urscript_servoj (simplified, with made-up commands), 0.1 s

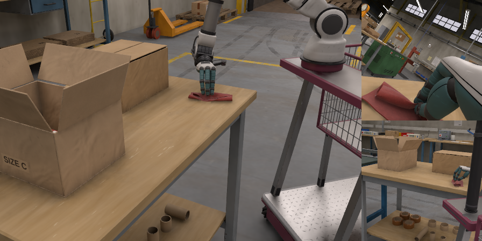R joints 23 52 5 116 -98 -74 15, 770 -35 828, 16 62 -77, 22 73 64, 0, tips 12 36 124, 19 47 124, 4 47 125, -12 47 122. Camera 1215 1148 1299, -24 -87 -42, -96 27 -1
servoj([0.3954, 0.9005, 0.0944, 2.0176, -1.7086, -1.2923, 0.2604])
rq_move(255)
set_thumb([0.012, 0.036, 0.124])
set_index([0.019, 0.047, 0.124])
set_middle([0.004, 0.047, 0.125])
set_ring([-0.012, 0.047, 0.122])

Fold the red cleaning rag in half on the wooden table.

servoj([0.4019, 0.8978, 0.1015, 2.0451, -1.6653, -1.2764, 0.2097])
rq_move(254)
set_thumb([0.017, 0.053, 0.118])
set_index([0.019, 0.037, 0.121])
set_middle([0.004, 0.042, 0.123])
